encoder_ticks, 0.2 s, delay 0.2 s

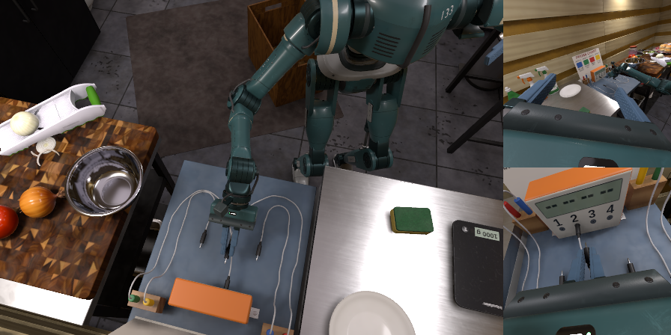R joints 17 43 8 93 -152 63 15, 567 -530 66, 75 -26 -61, -33 -94 0, 11. L joints 61 66 -22 143 -95 43 4, 351 95 403, 54 -84 -7, -79 -47 -39, 110. Torso joints 389. Base. Camera 749 -486 920, -43 4 -90, 12 99 -1
2239,2532,2142,3104,322,2770,2220,11,2742,2795,1801,3680,969,2532,2097,110,389,0,0,2048

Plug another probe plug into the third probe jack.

2337,2535,2096,2932,353,2691,2143,0,2742,2795,1801,3680,970,2532,2097,110,389,0,0,2048
